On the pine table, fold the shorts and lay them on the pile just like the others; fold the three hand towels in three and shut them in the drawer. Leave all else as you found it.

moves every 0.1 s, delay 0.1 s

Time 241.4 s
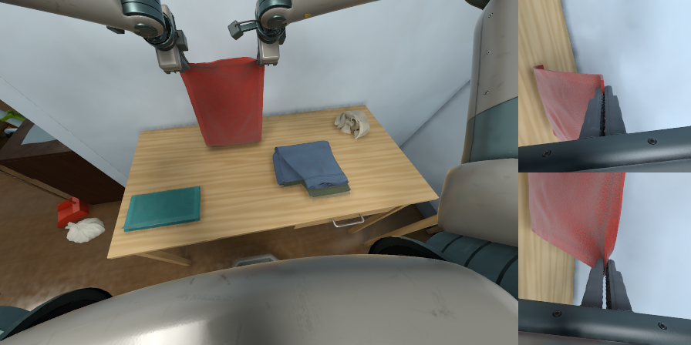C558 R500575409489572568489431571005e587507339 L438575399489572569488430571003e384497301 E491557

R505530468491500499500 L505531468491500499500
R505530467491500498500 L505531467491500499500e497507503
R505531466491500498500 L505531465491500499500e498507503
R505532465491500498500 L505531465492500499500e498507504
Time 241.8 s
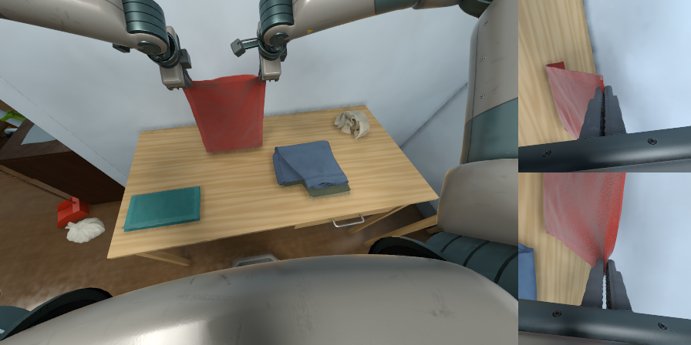C558 R502584400490578562488437577005e589509339 L440584390490578562488437577003e383499302 E491557

R506531465491500499500 L505531464492500499500
R506531464492500499500 L506531465491500499500
R506530464492500499500e501510503 L506531465491500499500
R506530464492500499500 L506530465491500499500
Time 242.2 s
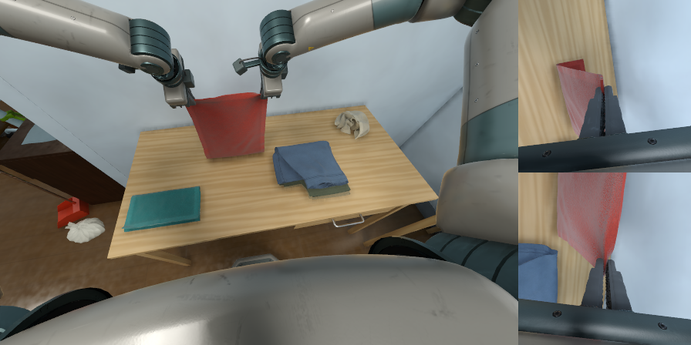C558 R503595389491583555487445582005e590513340 L441595380491583555487444582003e382501303 E491557

R505529465491500499500 L505529464491500498500
R505528465491500498500 L505529464491500498500
R505528465491500498500 L505528464491500498500e499510505
R505529464490500498500 L505528465491500499500
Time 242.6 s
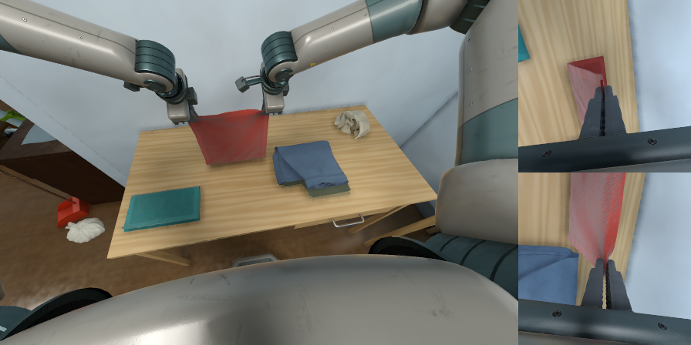C558 R505604379492588547486452587005e590515341 L443604369492588547486452587003e381505304 E491557

R506529464490500499500 L506528464490500499500
R506529464490500499500e499513505 L506529464490500499500e494525508
R506528464491500499500 L506529463490500498500e491530507
R506528463491500498500 L505528463490500498500e490529506
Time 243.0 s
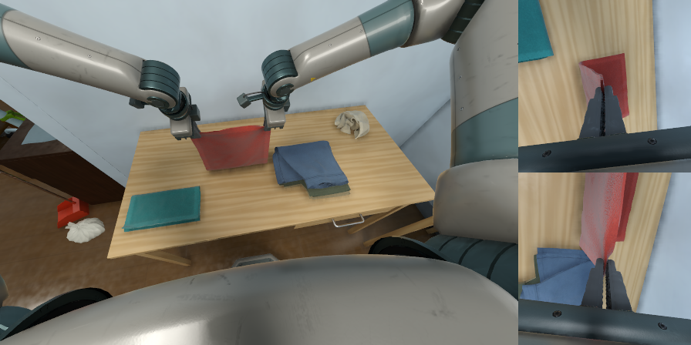C558 R507613368494592538486461591005e590520343 L445613358493592539486461591003e381508306 E491557

R505527463491500498500 L505528463491500498500e495523506
R505526463490500498500 L505526463491500499500
R506526463490500499500 L506526463491500499500
R506525463490500499500 L506524463490500499500
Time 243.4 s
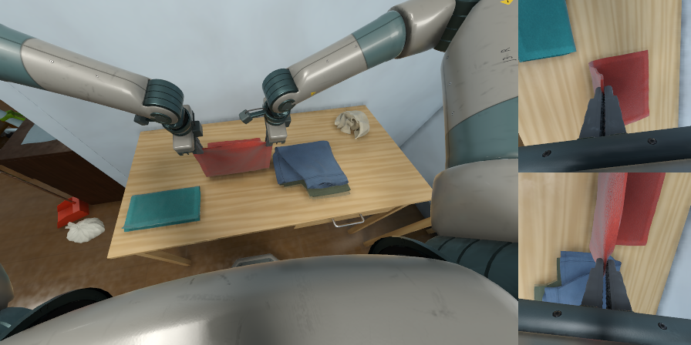C558 R508622357495596529485471594005e589523344 L447622347495595529485470594003e379516307 E491557

R507524463490500499500 L506524463490500498500
R506522463491500498500 L506522463490500498500
R506520463491500498500e496514504 L505520463490500498500
R505519463491500498500e496513504 L506519463491500499500
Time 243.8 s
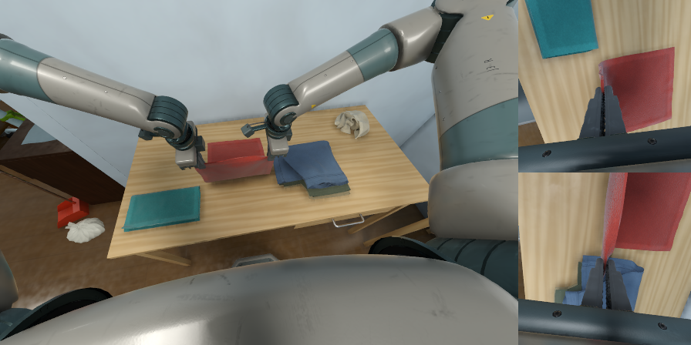C558 R510630346497598519485481597005e589529345 L448630336497598520485480597003e378521309 E491557

R505517464492500499500e496513503 L506517464492500499500
R506517463492500499500e497514503 L506517464492500499500
R506516464493500499500 L506516464492500499500
R506515464493500499500 L505516464492500499500
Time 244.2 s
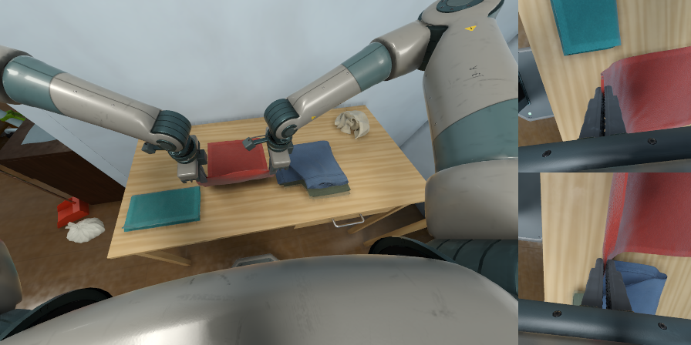C558 R512636335498599510485490598005e588533346 L450636326498599511484489598003e379525311 E491557

R505515464492500499500 L505516463492500499500
R505515464492500499500 L505515464493500499500e502515505
R506514464492500499500 L506514464493500499500e504514506
R506513463493500499500 L506513464493500499500e505514506
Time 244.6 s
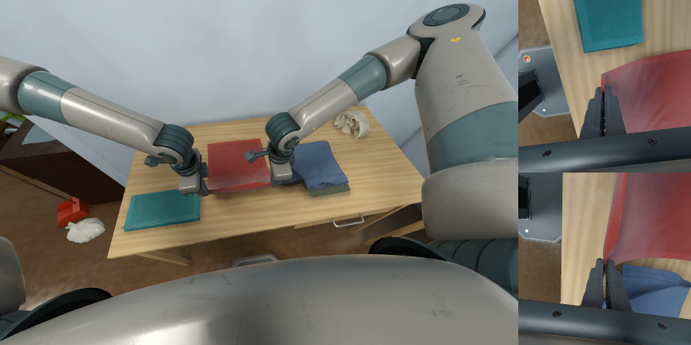C558 R514641324499600502485497599005e587538347 L452641315499600503484497599003e379530312 E491557

R506512464493500499500 L506512464492500499500e503515505
R506512463493500499500 L506512463492500498500e503515504
R505511464492500499500 L506511463492500498500e501517503
R505510464492500499500 L505510463492500498500e502516503
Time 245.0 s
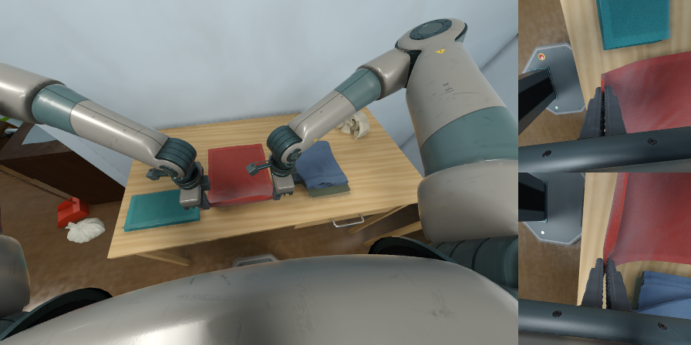C558 R515645314500600495485505599005e586543348 L453645304500600496484504599003e381535314 E491557

R505509464492500499500 L505509464492500499500e504516504
R506508464493500499500 L505508464492500499500e503518503
R506507466493500499500 L505508466493500499500e503517503
R505505474 L504505474
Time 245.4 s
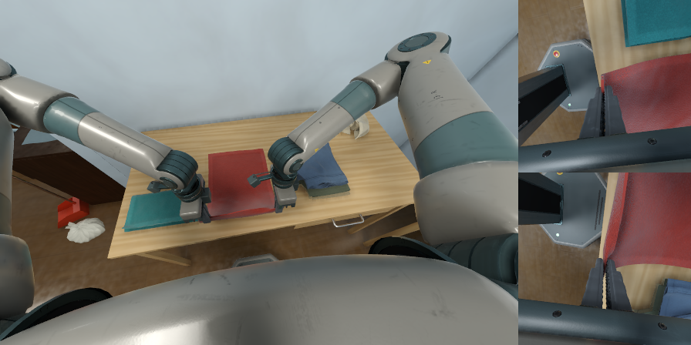C558 R517649303502599487485513598005e584549349 L455649293502599488484513598003e382540316 E491557

hold
L502500493498500500500
hold
hold
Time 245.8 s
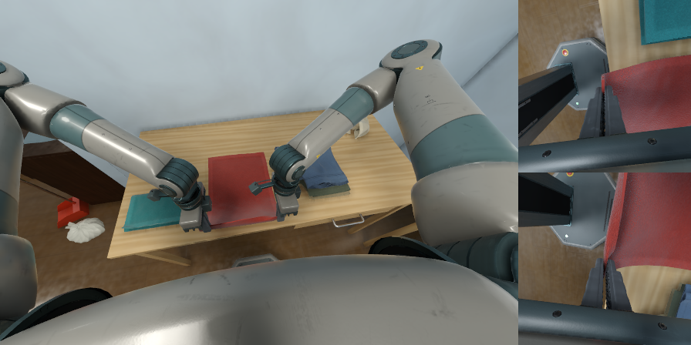C558 R518650297502599483485517597005e584552349 L456650287503599484484517597003e382543316 E491557

R500499499
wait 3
R499499499
hold
hold
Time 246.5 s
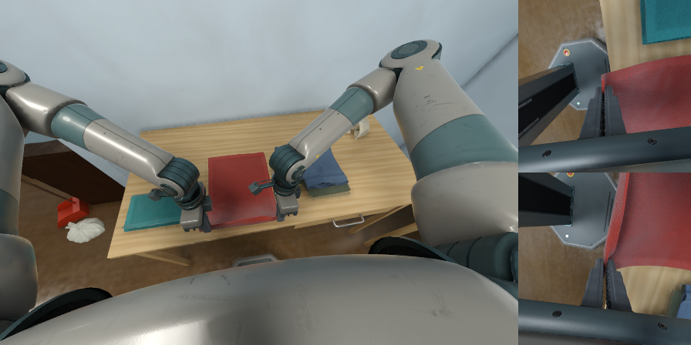C558 R518649297502598483485517597005e583551349 L456650287502598483484517597003e383543316 E491557

hold
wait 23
R499500505499500499500 L499501507e491504496
R498502512498500499500 L497502515498500499500e486511490
R497503518497500499500 L496503521497500499500e486509490
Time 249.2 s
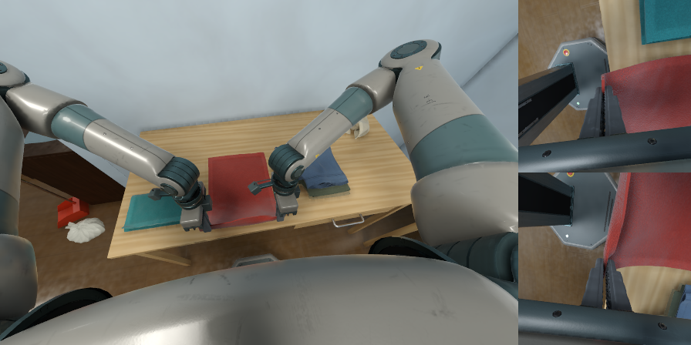C558 R518650297503598482485518597005e583552349 L456650288502598483484517597003e382543316 E491557

R496504522497500500500 L495504524497500499500e489504492
R496503523497500500500 L496503525497500499500e494500495
R497504523497500500500 L497504526497500500500
R497505523497500500500e503497499 L497505526497500500500
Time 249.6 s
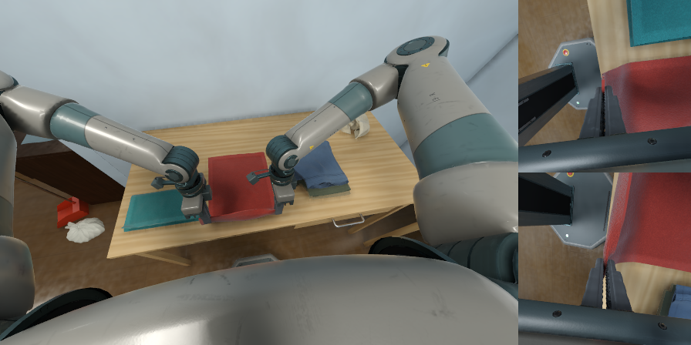C558 R517650304503598479485521597005e585550348 L455651296503598479485521597003e378544314 E491557

R497506524497500500500 L496506526497500500500
R496507525496500499500 L496506526496500499500
R496507525496500499500 L496507526495500499500
R496508525495500499500 L496508527494500499500
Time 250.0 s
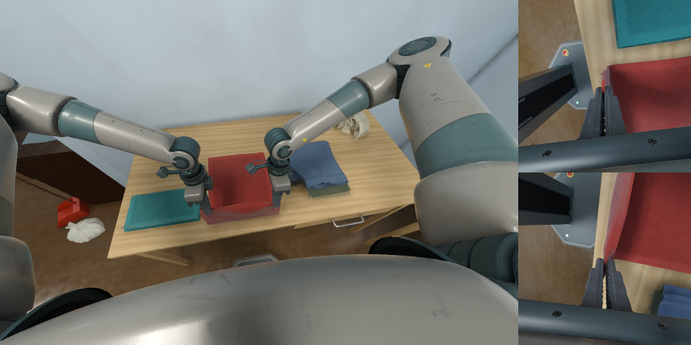C558 R515653312504597475485525596005e586550348 L453653304504597475485525596003e378545313 E491557

R496508526494500499500 L496508527494500499500
R496509527494500499500 L496509527494500499500
R496510527494500500500 L496510526494500499500
R496511525494500500500 L496511525494500499500
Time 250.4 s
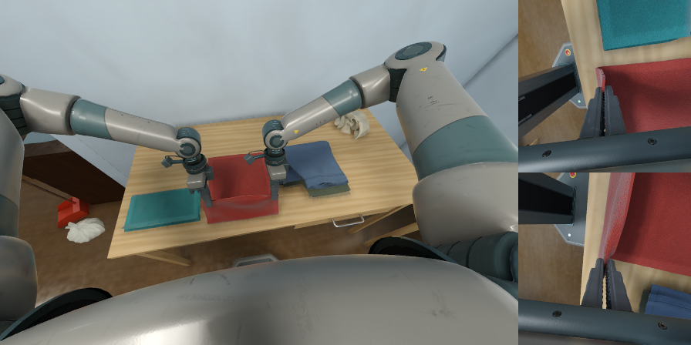C558 R514656320505595469485532594005e586552348 L452656312505595469485532594003e379548314 E491557

R497512524494500499500 L496511524494500499500
R497512523494500499500 L497512522494500499500
R496512522494500499500 L497512521494500499500
R497513520494500499500 L497513520494500499500e514516508
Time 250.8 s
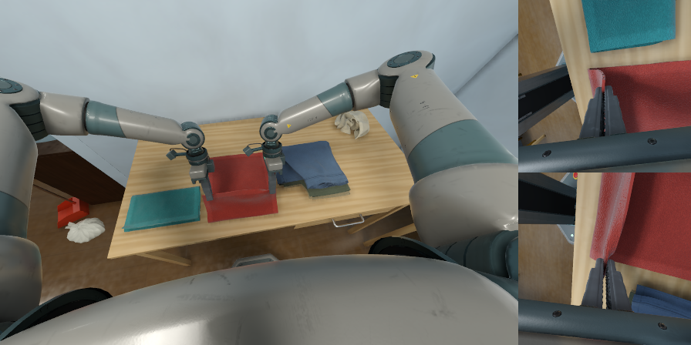C558 R513660328506592462486538591005e584556348 L451660320506593462486538591003e381552315 E491557

R497513520494500499500 L497513520494500499500
R498514518494500499500e483516502 L497513519494500499500
R497514518494500499500 L498514517494500499500
R498514516495500499500 L498514516494500499500
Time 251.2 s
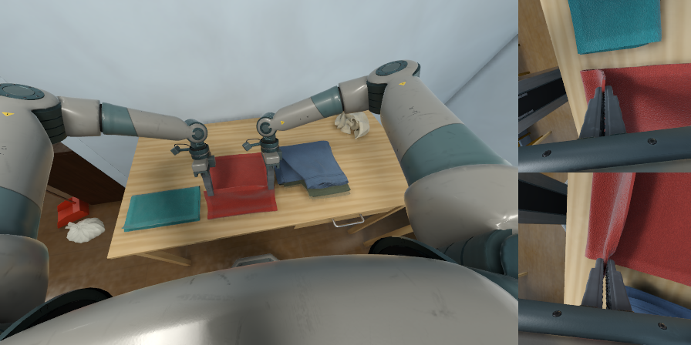C558 R512664334507589456486545588005e580561348 L450664326507590456486544589003e384557317 E491557

R498514514495500499500 L498514514494500499500
R498513512495500499500 L498514512494500499500
R498513511495500499500 L498513511495500499500
R498513510495500499500 L499513510495500499500
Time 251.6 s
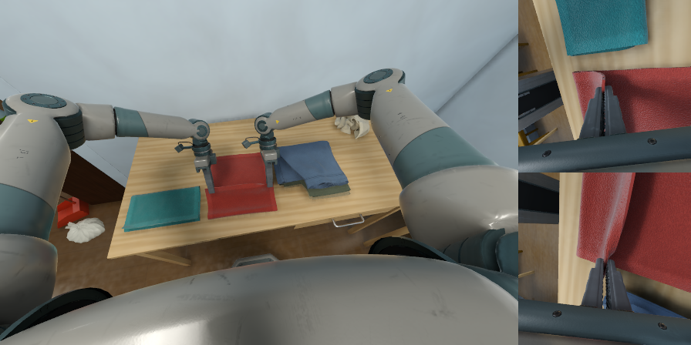C558 R511669339508587450487550585005e576566349 L449669331508586450487550585003e388563319 E491557

R498512509495500500500 L499512509495500500500
R499512507495500500500 L499512507495500500500
R499511505495500500500 L499510505495500500500
R500508503 L499508503
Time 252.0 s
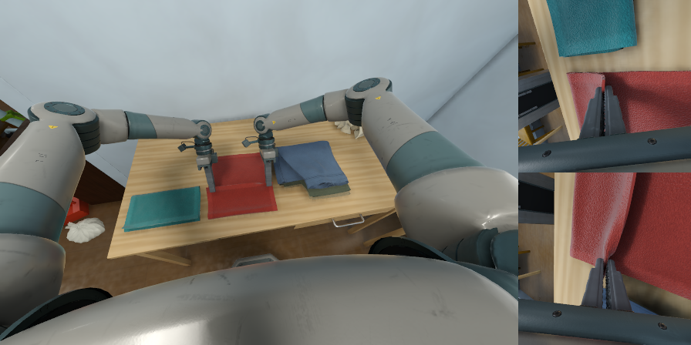C558 R510673342508583445487555582005e572571348 L449673334508584446487555582003e393568320 E491557

L499504501
hold
hold
hold
hold
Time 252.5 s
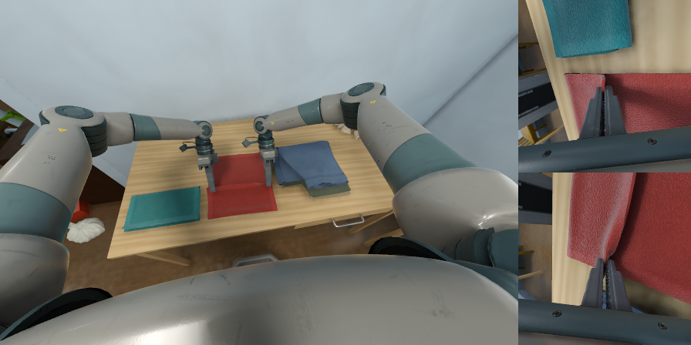C558 R510674343508582444487557581005e570574348 L448674335508582444487557581003e395571320 E491557

R500499499
R500499499500500500524 L500499499499500500527
R500498500 L500498500
R500498501
hold
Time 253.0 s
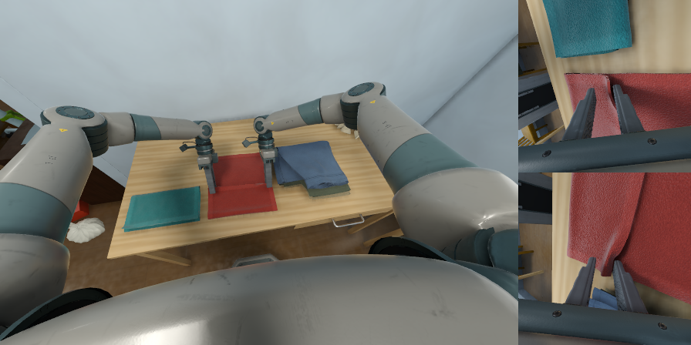C558 R510674343508582443487557581029e570574348 L448674335508582443487557581030e395571320 E491557

R500499502 L500499500501500500500
R499499504503500500500 L500499503503500500500
R499500508505500500500 L499499507506500500500
R498500512507500501500 L498500511508500501500e500492502
